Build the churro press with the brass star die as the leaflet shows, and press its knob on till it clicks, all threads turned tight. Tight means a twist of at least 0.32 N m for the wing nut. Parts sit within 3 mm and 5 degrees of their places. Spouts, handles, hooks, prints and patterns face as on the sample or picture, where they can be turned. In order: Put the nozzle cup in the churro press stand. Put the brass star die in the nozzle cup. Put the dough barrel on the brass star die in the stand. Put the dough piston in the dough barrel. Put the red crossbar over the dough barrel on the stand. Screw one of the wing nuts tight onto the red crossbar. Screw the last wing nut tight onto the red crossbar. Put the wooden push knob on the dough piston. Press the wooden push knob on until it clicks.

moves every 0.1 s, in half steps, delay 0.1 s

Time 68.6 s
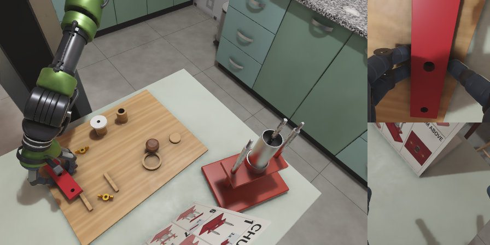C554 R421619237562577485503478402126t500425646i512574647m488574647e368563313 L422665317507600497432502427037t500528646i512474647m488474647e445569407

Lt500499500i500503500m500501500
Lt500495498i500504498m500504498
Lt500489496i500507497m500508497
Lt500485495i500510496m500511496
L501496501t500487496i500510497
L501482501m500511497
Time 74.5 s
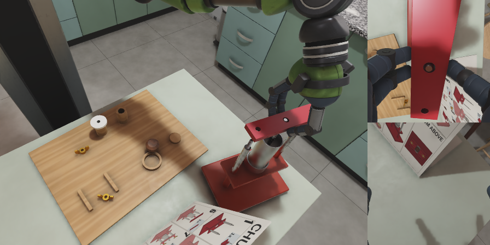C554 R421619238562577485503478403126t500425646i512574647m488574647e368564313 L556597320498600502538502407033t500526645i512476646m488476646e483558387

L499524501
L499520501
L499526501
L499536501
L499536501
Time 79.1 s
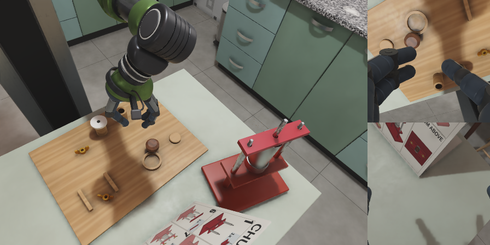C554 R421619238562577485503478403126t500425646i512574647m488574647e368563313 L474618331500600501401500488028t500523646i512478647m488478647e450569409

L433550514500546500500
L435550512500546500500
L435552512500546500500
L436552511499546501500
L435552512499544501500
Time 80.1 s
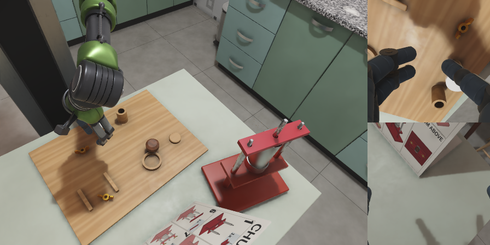C554 R421619238562577485503478402126t500425646i512574647m488574647e368563313 L446641335501600501417500555028t500523646i512478647m488478647e447569409

L427572513499540501500
L440568512500528503500
L459554509500516500500
L480532505499508501500
hold
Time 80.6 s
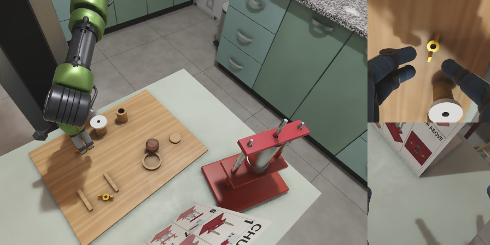C554 R421619237562577485503478402126t500425646i512574647m488574647e368563313 L433656337500600500432500573028t500523646i512478647m488478647e446569405

hold
hold
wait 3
L501498501
hold
hold
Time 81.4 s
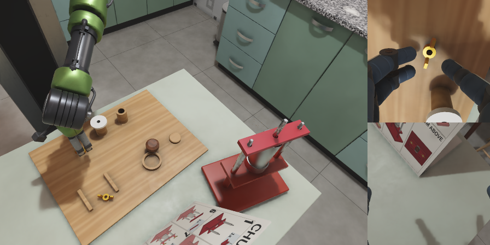C554 R421619237562577485503478402126t500425646i512574647m488574647e368563313 L432656337500600500433500574028t500523646i512478647m488478647e446569405

L498510504
L496524507501498499500
L497536508
L497540506t500495500i500504500m500505500
L500536503i500505500m500506500
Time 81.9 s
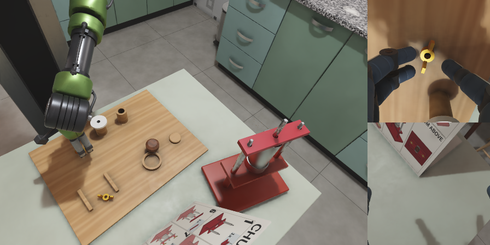C554 R421619238562577485503478402126t500425646i512574647m488574647e368563313 L432662338500600501432500573027t500522646i512479647m488479647e446569403

L500528503t500494500m500506500
L500516503t500494500i500505500m500506500
Lt500495500i500505500m500506500
Lt500494500i500505500m500506500
Lt500494500i500505500m500506500
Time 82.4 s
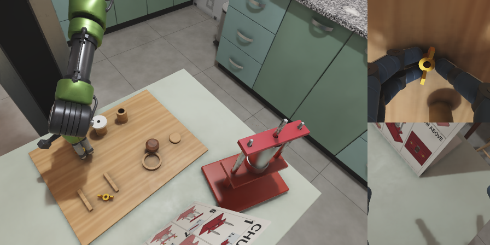C554 R421619238562577485503478403126t500425646i512574647m488574647e368563313 L432665338500600501432500573012t500515646i512486647m488487647e446568401

Lt500499500i500505500m500501500
Lt500496498i500502499m500504498
Lt500493497i500504498m500506497
Lt500490496i500506497m500508497
hold
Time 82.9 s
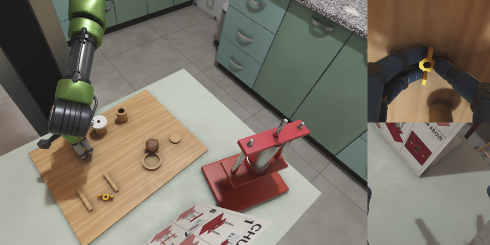C554 R421619237562577485503478402126t500425646i512574647m488574647e368563313 L432665338500600501432499573009t500514646i512487647m488488647e446569401

L501500501
L501486501
L503468497
L512452478500494500500
L524442455500488500500
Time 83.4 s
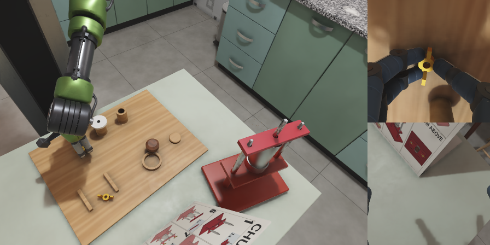C554 R421619237562577485503478402126t500425646i512574647m488574647e368563313 L432661337500600501432500573008t500513645i512488646m488488647e446569402

L542432436500478500500
L556424425500468500500
L570420423499462499500
L577418427499458499500
L583418433500456500500
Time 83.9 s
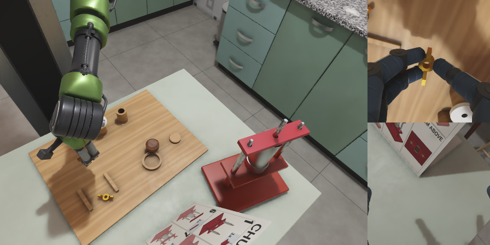C554 R421619237562577485503478402126t500425646i512574647m488574647e368563313 L445645321500600500417500555008t500513645i512488646m488488647e449567395

L585418439500456500500
L591420445501456499500
L594420448500456497500
L598420452499456499500
L600422458500456500500
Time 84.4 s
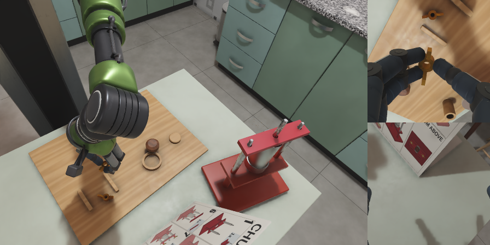C554 R421619237562577485503478402126t500425646i512574647m488574647e368563313 L465627308500600501403500524008t500513645i512488646m488488647e456565386

L604424465500456500500
L607424468500456500500
L610426474499456499500
L611426481500456497500
L614430486501456499500
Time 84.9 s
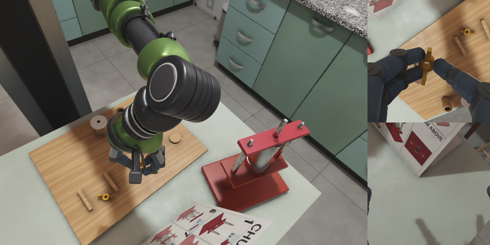C554 R421619237562577485503478402126t500425646i512574647m488574647e368563313 L488611301500600501400500490008t500513645i512488646m488488647e466560379

L615430491500456500500
L618434496500456500500
L619436504499456499500
L620440511500458497500
L621444518499464499500
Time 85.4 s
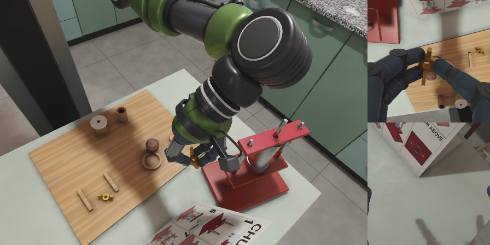C554 R421619237562577485503478402126t500425646i512574647m488574647e368564313 L514597300500600501409500458008t500513645i512488646m488488647e478554374

L622448525500474500500
L622454531500484500500
L622460539501492499500
L622468547
L620476557
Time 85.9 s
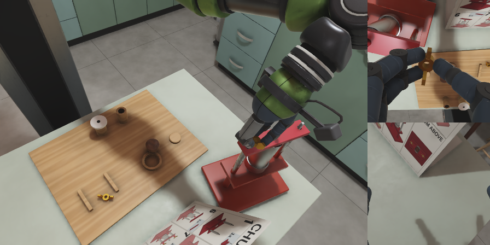C554 R421619238562577485503478402126t500425646i512574647m488574647e368564313 L541588306499600501415500447008t500513645i512488646m488488647e493545373

L616486564
L610500573
L602514579
L588534585
L571550581
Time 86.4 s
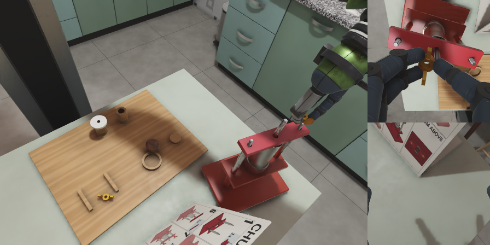C554 R421619238562577485503478403126t500425646i512574647m488574647e368564313 L566589322499600501415500447008t500513645i512488646m488488647e507536377

L546556564
L524548540
L508530520
L500514508
hold
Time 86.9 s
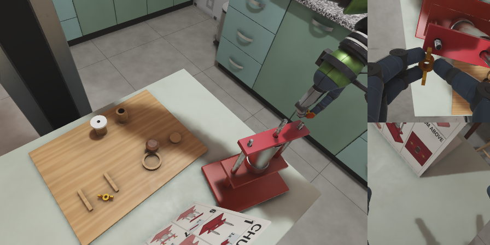C554 R421619238562577485503478403126t500425646i512574647m488574647e368564313 L572598331500600501415500447008t500513645i512488646m488488647e511535380

hold
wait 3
L496496501
hold
hold
L496498501
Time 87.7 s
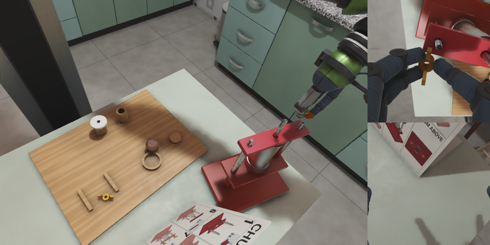C554 R421619238562577485503478403126t500425646i512574647m488574647e368564313 L572598330500600502415501447008t500513645i512488646m488488647e511535380

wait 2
L497498500
L496498496
L496496490
L496496487500500497500
L495498486
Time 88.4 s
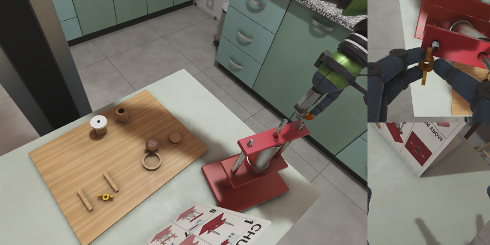C554 R421619238562577485503478403126t500425646i512574647m488574647e368564313 L572598329500600502415501447008t500513645i512488646m488488647e511534380

L493498487
L495500489501500499500
L496502490
L497506491
L497508494500500497500
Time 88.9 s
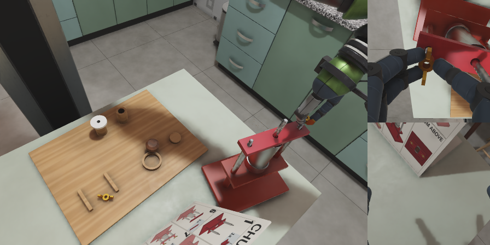C554 R421619238562577485503478403126t500425646i512574647m488574647e368564313 L571599326501600502415502447008t500513645i512488646m488488647e511533378

L496510498
L496510501
L497510503
L499512501
L499512501
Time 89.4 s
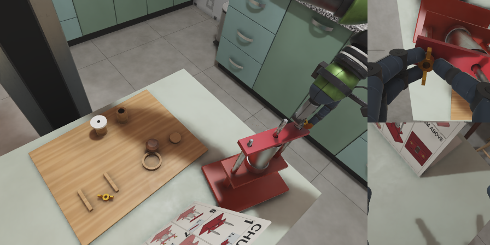C554 R421619238562577485503478403126t500425646i512574647m488574647e368564313 L571602326502600502415503447008t500513645i512487646m488488647e511533377

L499512501
L497510503
L497508503
L497498503
hold
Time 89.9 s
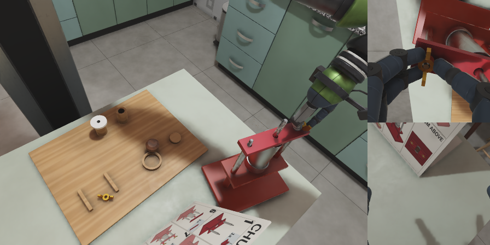C554 R421619238562577485503478403126t500425646i512574647m488574647e368563313 L571603326502600502415503447008t500513645i512488646m488488647e511532377

hold
Lt500493497i500507497m500508496
hold
hold
L497498503493500501500t500494498i500504498m500506498
L497498503486500500500t500498500i500501500m500502500
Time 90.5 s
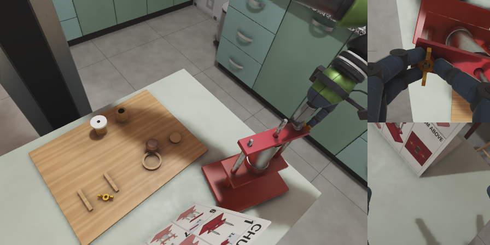C554 R421619238562577485503478403126t500425646i512574647m488574647e368564313 L571603326502600502415503447008t500513645i512488646m488488646e511533378

L495496510479500495500t500501500i500499500m500499500
L494492514475500488500t500502500i500498500m500498500
L492490524472500482500t500503500i500497500m500496500
L495490532471498481500t500504500i500496500m500495500
L504492551478492485500t500512500i500488500m500488500
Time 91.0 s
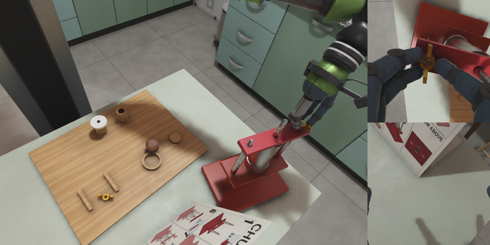C554 R421619238562577485503478402126t500425646i512574647m488574647e368564313 L571602328509599485416500446014t500516646i512485646m488486647e502546387

L519496561487486493500t500512500i500488500m500487500
L542498551497482497500
L560500526500480500500
L563498488500480500500t500500499
L548498460500480500500
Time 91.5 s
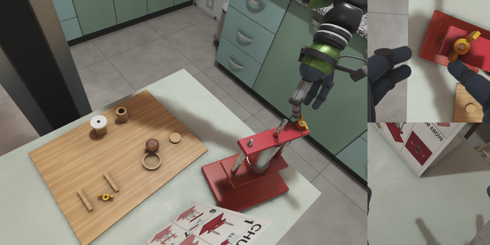C554 R421619238562577485503478403126t500425646i512574647m488574647e368563313 L578602336516597480422500437041t500531646i512473646m488472647e504546391

L513498438500480500500
L478498436501478499500
L443500454501478499500
L424500484500478500500t500502501
L424500522499480499500t500503501
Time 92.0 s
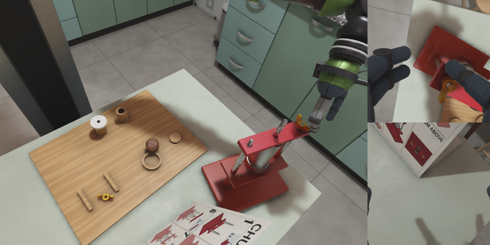C554 R422619238562577485504478403126t500425646i512574647m488574647e368564313 L578602325519597483433500426038t500527645i512472646m488472647e500548388

L439498552500480500500
L475498573500480500500
L512498574500480500500
L545500551500480500500t500499500
L563502520500480500500
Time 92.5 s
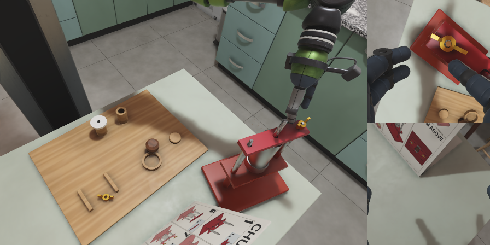C554 R421619238562577485503478403126t500425646i512574647m488574647e368563313 L571602337522597486445500416041t500530646i512472646m488472647e491556395

L560500482500480500500t500499500
L541500453500480500500
L506496437499480499500
L474496434499478499500
L442498456500478500500
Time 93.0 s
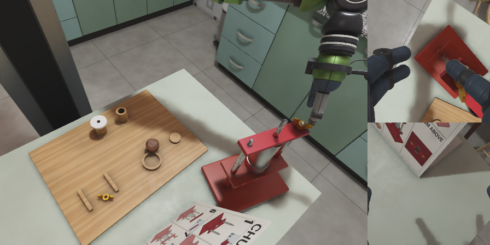C554 R422619238562577485503478403126t500425646i512574647m488574647e368563313 L580602331523597489459500409038t500527645i512472646m488472647e496552390

L424500484500478500500
L426500523500480500500t500503500
L443500553499480499500
L479498572500480500500
L515500571500480500500t500499500
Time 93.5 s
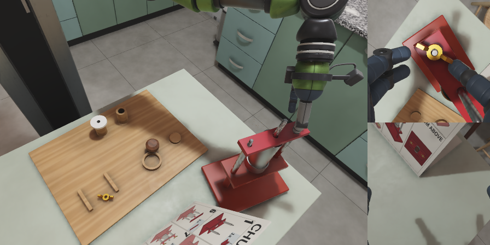C554 R421619237562577485503478402126t500425646i512574647m488574647e368564313 L567602332525597493474500403042t500531645i512472646m488472647e482561396

L547500547500480500500t500499500
L563502517500480500500
L559500478500480500500t500499500
L540498449501480499500
L505496432501478499500
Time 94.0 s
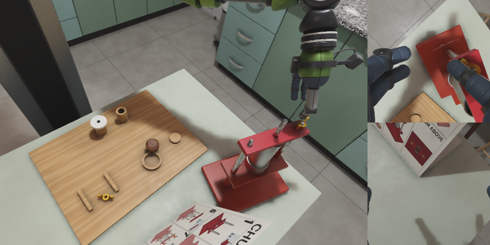C554 R422619238562577485503478403126t500425646i512574647m488574647e368563313 L577603337525597497489499401039t500528645i512472646m488472647e488557394

L471498434501478499500
L439500456500478500500t500503501
L421500486499480499500
L427498525499480499500t500502500
L445498555500480500500
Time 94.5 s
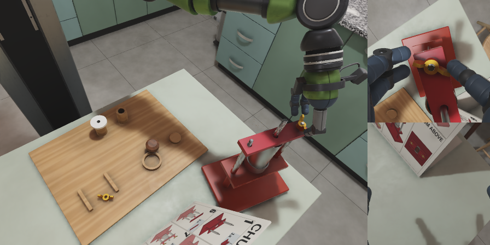C554 R422619237562577485503478402126t500425646i512574647m488574647e368564313 L569603327526597501505500400042t500531646i512472646m488472647e480561393

L484498570500480500500
L518500566500480500500t500499500
L550502541500480500500
L565502510500480500500t500499500
L559500472500480500500
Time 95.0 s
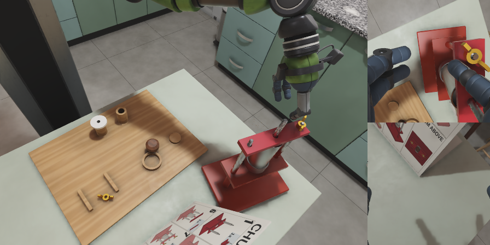C554 R421619238562577485503478403126t500425646i512574647m488574647e368563313 L569603339525597505521500402041t500530646i512472646m488472647e479562396

L540498446500480500500
L502498432500478500500
L468498434500478500500
L438500457501480499500t500503501
L423498488501480499500
